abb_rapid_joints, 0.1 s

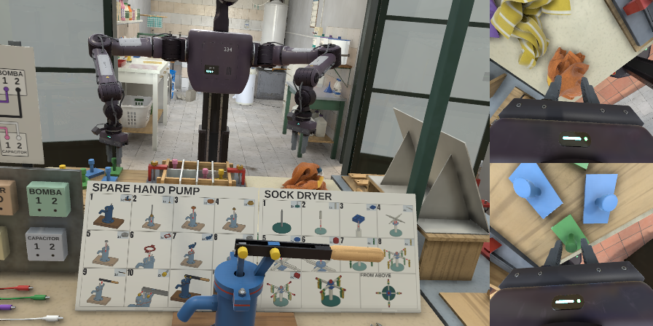R joints 90 77 -121 101 -60 -6 -38, 380 -421 72, -1 0 -100, -50 -87 0, 36. L joints 103 58 -114 97 -76 5 -102, 485 322 195, 0 0 -100, -77 -64 0, 38. Torso joints 833. Base. Camera 1979 -73 664, -93 11 -34, 9 99 8
T_ROB_R: MoveAbsJ [90.0,77.5,-121.0,101.1,-59.7,-5.5,-38.0], vmax, fine, tool0;
T_ROB_R: g_MoveTo 36.5;
T_ROB_L: MoveAbsJ [103.0,57.8,-113.9,97.1,-76.2,5.1,-102.0], vmax, fine, tool0;
T_ROB_L: g_MoveTo 38.0;
Set_torso [832.9];
Set_base [0.0,0.0,0.0];

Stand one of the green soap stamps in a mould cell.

T_ROB_R: MoveAbsJ [90.1,77.6,-121.1,101.2,-59.7,-5.6,-38.0], vmax, fine, tool0;
T_ROB_R: g_MoveTo 0.4;
T_ROB_L: MoveAbsJ [103.0,57.9,-113.9,97.2,-76.2,5.1,-102.0], vmax, fine, tool0;
Set_base [0.1,-0.1,0.0];
